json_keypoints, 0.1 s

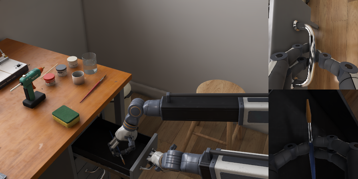R 751 112 548, 22 31 -93, 63 68 38, 4, tips 0 -14 130, 12 6 130, -12 7 131. L 595 80 545, 51 -41 -76, -83 1 -56, 0, tips 0 6 143, 12 -9 147, -12 0 143. Camera 246 863 1570, 39 -70 -60, -88 -48 -2
{"right": {"points": [724.6, 74.3, 659.1, 743.4, 103.6, 543.7, 758.4, 119.5, 552.6], "thumb": [0.0, -13.8, 129.6], "index": [11.5, 6.5, 130.4], "middle": [-11.5, 7.3, 130.6]}, "left": {"points": [534.3, 129.4, 636.3, 586.7, 80.1, 539.7, 603.3, 80.0, 550.8], "thumb": [0.0, 5.6, 142.6], "index": [11.5, -8.8, 147.4], "middle": [-11.5, 0.0, 142.9]}}

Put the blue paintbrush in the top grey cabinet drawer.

{"right": {"points": [725.1, 75.4, 640.0, 745.0, 105.4, 525.1, 757.7, 118.9, 532.6], "thumb": [0.0, -9.6, 126.6], "index": [11.5, 3.3, 128.5], "middle": [-11.5, 3.3, 128.8]}, "left": {"points": [534.2, 130.2, 639.6, 586.3, 80.8, 542.9, 603.1, 80.7, 554.2], "thumb": [0.0, -16.0, 129.2], "index": [11.5, 8.1, 139.3], "middle": [-11.5, 11.9, 136.5]}}
